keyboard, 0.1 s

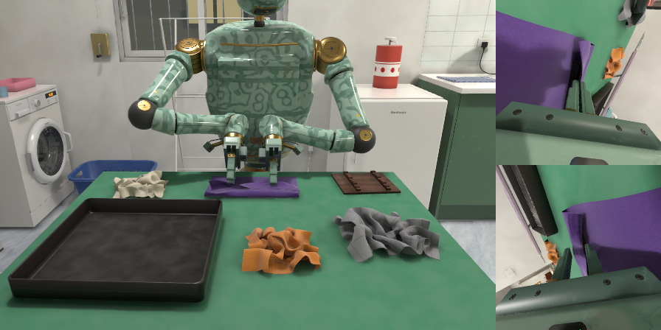R -54 444 1047, -4 58 -81, 2 81 58, 26. L 73 448 1038, -4 58 -82, -2 -82 -58, 2. Base. Camera 479, 0 36 93, 100 1 0

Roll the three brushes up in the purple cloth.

R> d1 r3 w8 i1 z2 L> x1
